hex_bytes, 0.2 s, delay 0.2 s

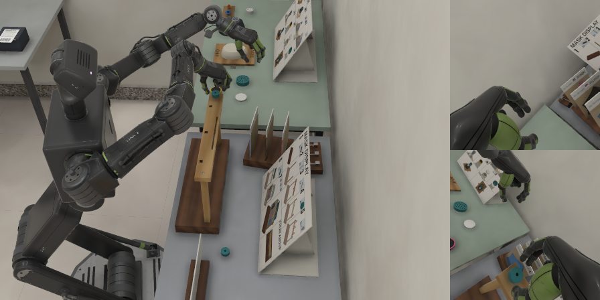R -77 1190 1503, 1 100 0, 93 -1 37, 43, tips 15 18 124, 24 76 125, 6 76 125, -10 40 64, -22 40 58. L 63 1198 1688, 31 94 -13, -87 34 36, 37, tips 15 -21 125, 24 -73 126, 7 -72 125, -10 -40 66, -22 -39 60. Base. Camera 1508, -3 71 71, 100 4 0

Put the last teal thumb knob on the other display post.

5DB7D378077A8137F58638008008008008008008008008008008008008008008008057FA8018008008009E8800800800800800800800800800800800800800800800800800800
